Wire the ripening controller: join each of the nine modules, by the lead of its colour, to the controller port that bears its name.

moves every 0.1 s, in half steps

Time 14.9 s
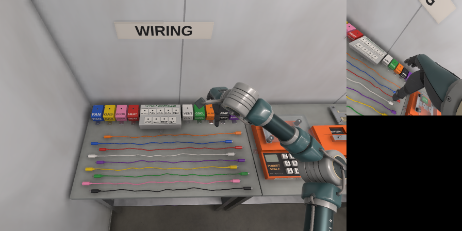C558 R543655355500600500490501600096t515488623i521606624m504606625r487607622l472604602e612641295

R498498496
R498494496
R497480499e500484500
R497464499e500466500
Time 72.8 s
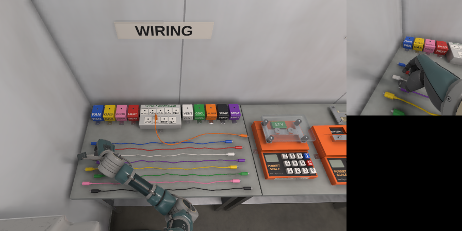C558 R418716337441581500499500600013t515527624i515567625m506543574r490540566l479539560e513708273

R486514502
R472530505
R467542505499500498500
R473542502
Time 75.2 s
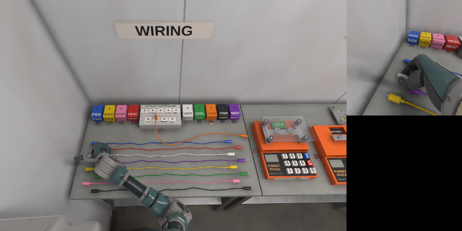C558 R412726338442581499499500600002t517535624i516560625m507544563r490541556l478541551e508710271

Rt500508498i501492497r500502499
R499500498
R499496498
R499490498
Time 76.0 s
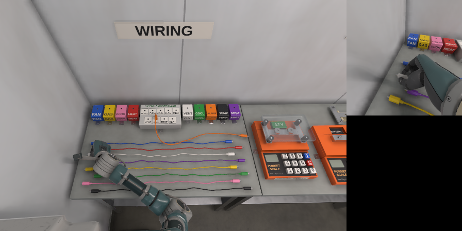C558 R412721339442582499499500600002t516535624i516560624m507545563r490543556l478541551e508709273

R522446517499504481500t501508498l500501500e492476549
R532442526496504469500
R539448532496504463500t502510497i501491497
R545460536495504461500t501508498i501493498
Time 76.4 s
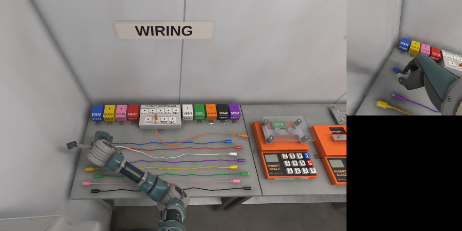C558 R420712344458591499502502600002t517535624i516560624m507545563r490543556l478542551e506703284

R549466536495504461500
R551470540495504461500
R551474540496504458500t501509497i501491497e505438565
R552478542496504458500e519422572
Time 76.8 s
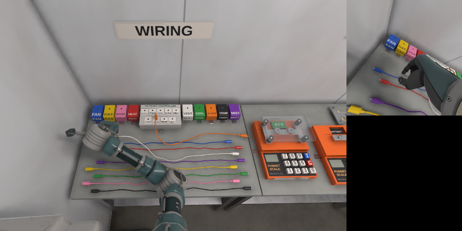C558 R433705353489599496507505600002t517535624i516560625m507545563r490543556l478542551e505692297

R555480544497506460500t501510497i502490497e525414572
R557482544495506461500t500508498i501491498e521414563
R556484542495504461500e516412554
R554484543495504461500t501508497i501491497e507422543
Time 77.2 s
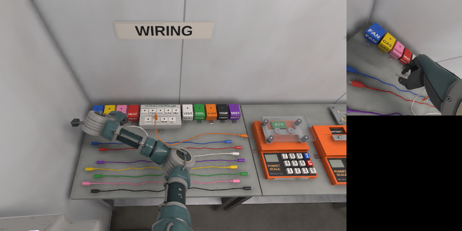C558 R447702363517598492512506599002t517535624i516560625m507545563r490543556l478542551e509674310

R552488543497506460500t501510497i502490497e493442531
R552490542497506460500
R551492540497504460500
R549496540497504460500
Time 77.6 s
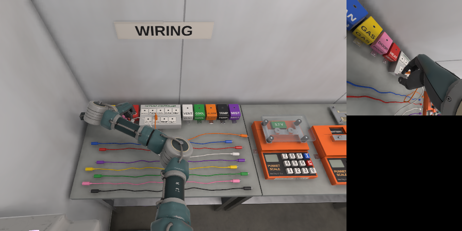C558 R458700371541591489517505598002t517535624i516560625m507545563r490543556l478542551e507664316

R546500539497504460500t501512497i502488496
R544504538497504460500t501514496i502485495
R539510536495504461500t500512496i501488495
R535518533495506461500t501514495i502485495
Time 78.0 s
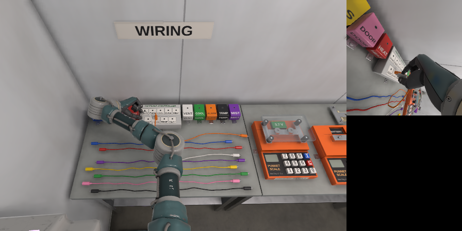C558 R470701380567572483522503597001t518536624i516559625m507545563r490543556l478542551e501659318

R527526530497504462500t501516494i503484494
R521530524499502470500t501518493i503482493
R511530515499502483500t501520492i503479491
R505524507t501521492i503478491
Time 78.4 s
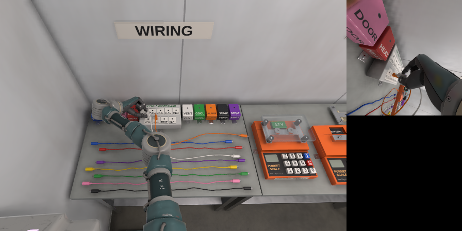C558 R474706385578559480525500597000t518536624i516559625m507545563r490543556l478542551e491659317

Rt501514495i503485494
Rt500508498i502490497m500501499
hold
hold
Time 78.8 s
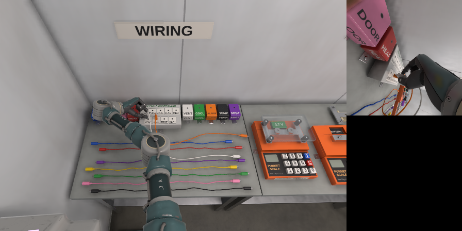C558 R474707385578559480525500597002t518535625i516559625m507545562r490543556l478542551e490660317

Rt500510497
R499500498
hold
hold
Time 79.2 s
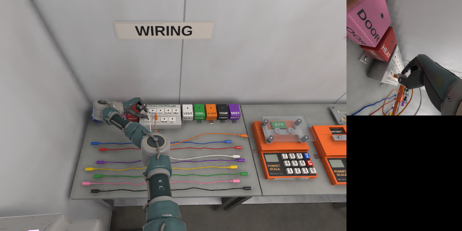C558 R474707385578559480525500597002t518535625i516559625m507545562r490543556l478542551e490660316

R497502497499498498500
R497508497497498497500
R497510497
R497510497
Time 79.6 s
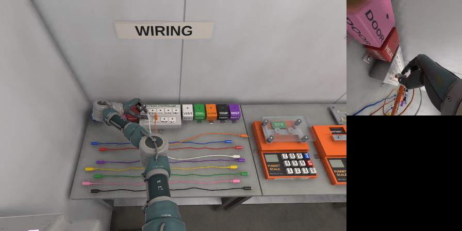C558 R474709385579558480524501597002t518535625i516559625m507545562r490543556l478542551e489661316

R497510499
R499510498
R500508496
R500508496
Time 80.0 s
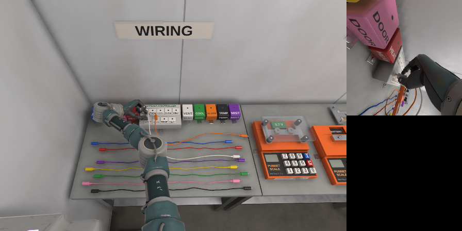C558 R474711385579558480524501597002t518535625i516559625m507545562r490543556l478542551e488662316

R501506497
hold
Rt501512496i502488496m500500501
Rt502514495i502486495
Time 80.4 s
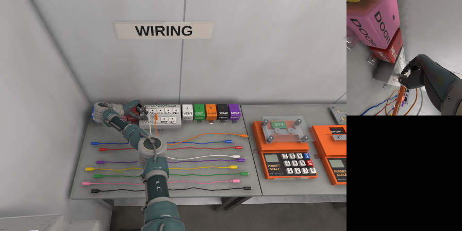C558 R474712385579558480524501597002t517535625i516559625m507545562r490543556l478542551e488662315

R498502496t502518493i503483493
R498506494501500497500t502519493i503481492
R497510493504500494500t502521491i503479490
R499512492507500495500
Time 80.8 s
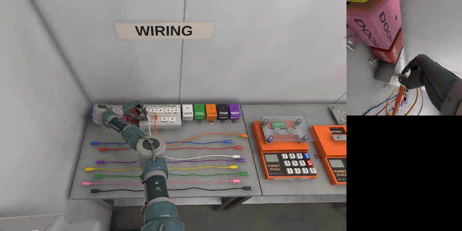C558 R473713385581556481524498597001t517536624i516559625m507545563r490543556l478542551e486663315

R499514492507500497500i504479491
R501512493t503520492
hold
Rt500510496i497486494
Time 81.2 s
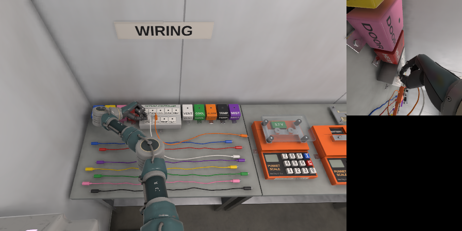C558 R472714385581556483523495597000t517543622i522555624m507545563r490543556l478542551e486664314

Ri496488495r500500501
Rt500504499i497493497m500499501l501499501
Rt500498501i499498499m500499503r500499502l501499502
Rm500498503r500498502l501498502
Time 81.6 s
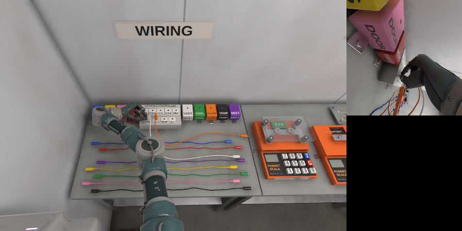C558 R472714385581556483523496597000t516543622i517557624m507544565r490542557l479541552e486664314

R507498495t500497501i499499500m500499503r500498502l501499502
R503498497t499492501i499503500m500498504r500499504l501498503
R502498499t499487502i498507501m500500507l500499505
R502496499t500489502i499507501
